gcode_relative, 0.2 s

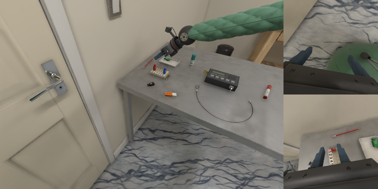R 869 -210 932, 46 53 -71, 76 -65 0, 38. L 245 227 257, 20 -2 -98, -21 -98 -2, 110. Camera 137 -13 1318, 72 -10 -68, -13 -99 0

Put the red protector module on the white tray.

T1 G91 G1 X6.1 Y5.1 Z-26.3
